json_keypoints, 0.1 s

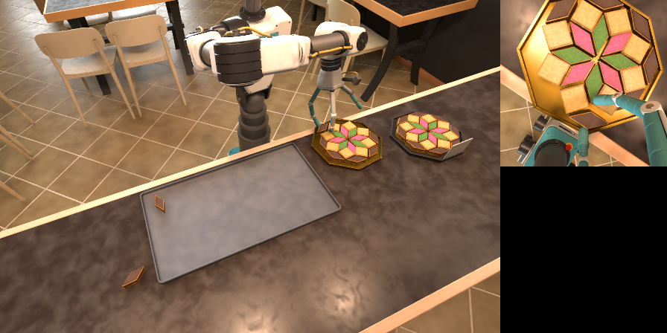R 386 106 35, 24 1 -97, 5 -100 0, 119, tips 0 -138 177, 19 11 200, -33 19 200. Base. Camera 950 -452 721, -59 26 -77, 44 90 -4
{"arm": {"points": [357.5, 104.3, 151.5, 382.3, 175.4, 34.9, 389.6, 36.3, 34.9], "thumb": [0.0, -137.8, 177.3], "index": [19.4, 11.3, 199.6], "middle": [-33.0, 18.6, 199.8]}, "base": [0.0, 0.0, 0.000]}

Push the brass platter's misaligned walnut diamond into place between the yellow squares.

{"arm": {"points": [362.4, 105.0, 151.6, 387.2, 176.3, 35.2, 394.6, 37.0, 35.0], "thumb": [0.0, -137.0, 177.7], "index": [19.6, 11.3, 199.7], "middle": [-32.4, 18.2, 199.8]}, "base": [0.2, 0.0, 0.000]}
